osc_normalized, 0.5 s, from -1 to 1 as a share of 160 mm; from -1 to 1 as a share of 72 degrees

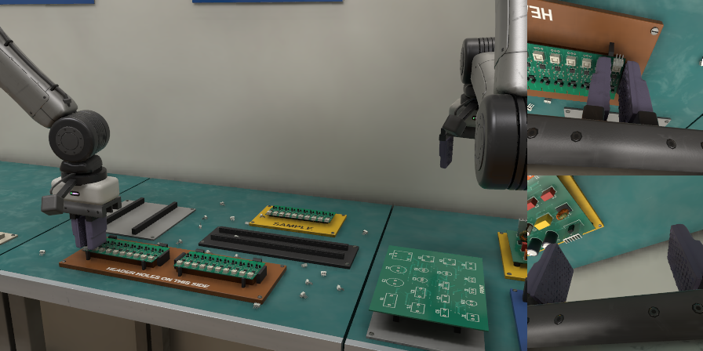R 215 -239 953, 13 -4 -99, 26 97 0, 94. L -47 359 837, 1 0 -100, 2 100 0, 12. Base. Camera -724 -172 1186, 91 31 -28, 32 -95 0

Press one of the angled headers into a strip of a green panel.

[0.000, 0.000, 0.000, 0.000, 0.000, 0.000, -1.00, 0.000, -0.040, 0.018, 0.002, 0.004, -0.003, 0.74, 0.000, 0.000, 0.000]
